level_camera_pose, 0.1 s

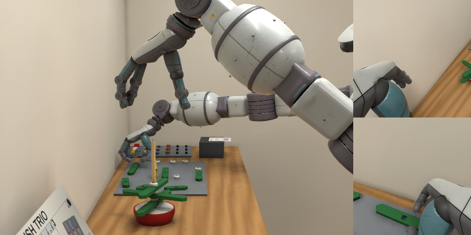R -174 551 2159, -1 93 -38, -100 1 4, 21, tips 24 29 133, 25 86 135, 9 54 93. L -50 162 1202, 0 100 0, 92 0 -39, 119, tips 21 14 152, 30 -130 154, 6 -130 154. Base. Camera 585, 0 17 99, 100 1 0
R457638790499593462400501504021t500500500i500500500m500500500 L487541550500600500592500461119t500500500i500500500m500500500 B500500500

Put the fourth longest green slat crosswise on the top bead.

R456639789499593462400501504017t500503500i501496500m499500500
